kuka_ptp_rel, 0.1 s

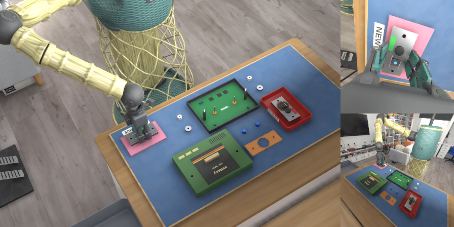R joints 124 53 36 111 -78 -60 -41, 676 -348 40, -1 0 -100, 100 -6 -1, 53. Torso joints 679. Camera 1656 -652 1429, -56 25 -79, 51 85 -9

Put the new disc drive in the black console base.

PTP_REL {A1 0.08, A2 0.04, A3 -0.01, A4 0.00, A5 0.05, A6 -0.06, A7 -0.06}
GRIP(44.6)
